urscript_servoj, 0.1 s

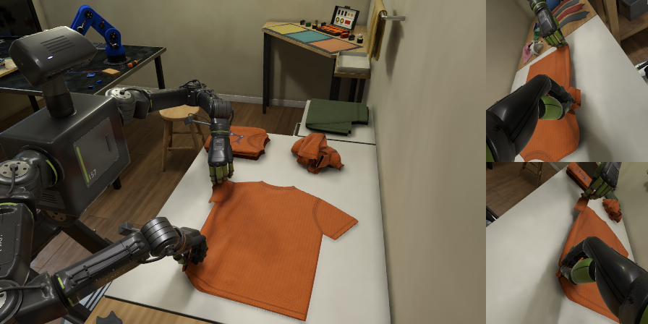R joints 73 57 -76 112 103 -63 -38, 404 -146 45, 0 0 -100, 6 100 0, 0, tips 15 44 122, 20 58 125, 3 56 125, -12 53 122, -27 55 109. L joints 67 63 -62 121 97 -67 -21, 386 165 85, -1 0 -100, -27 96 0, 0, tips 17 -52 120, 23 -58 127, 4 -52 125, -12 -47 122, -28 -49 109. Torso joints 323. Base. Camera 729 -707 776, -23 80 -56, 96 27 -2
servoj([1.2750, 0.9926, -1.3319, 1.9495, 1.7963, -1.0915, -0.6600]) # right
rq_move(255) # right
set_thumb([0.015, 0.044, 0.122]) # right
set_index([0.020, 0.058, 0.125]) # right
set_middle([0.003, 0.056, 0.125]) # right
set_ring([-0.012, 0.053, 0.122]) # right
set_little([-0.027, 0.055, 0.109]) # right
servoj([1.1617, 1.0933, -1.0785, 2.1088, 1.6963, -1.1670, -0.3623]) # left
rq_move(255) # left
set_thumb([0.017, -0.052, 0.120]) # left
set_index([0.023, -0.058, 0.127]) # left
set_middle([0.004, -0.052, 0.125]) # left
set_ring([-0.012, -0.047, 0.122]) # left
set_little([-0.028, -0.049, 0.109]) # left
set_torso([0.323])
set_base([0.000, 0.000, 0.0000])

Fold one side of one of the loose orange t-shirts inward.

servoj([1.2713, 0.9934, -1.3337, 1.9491, 1.7988, -1.0950, -0.6592]) # right
set_thumb([0.017, 0.058, 0.116]) # right
set_index([0.020, 0.048, 0.122]) # right
set_middle([0.004, 0.052, 0.123]) # right
set_ring([-0.012, 0.054, 0.122]) # right
set_little([-0.027, 0.054, 0.109]) # right
servoj([1.1461, 1.1070, -1.0816, 2.1288, 1.6854, -1.1521, -0.3532]) # left
set_thumb([0.018, -0.061, 0.116]) # left
set_index([0.020, -0.040, 0.120]) # left
set_middle([0.004, -0.048, 0.123]) # left
set_base([0.000, 0.000, -0.0002])
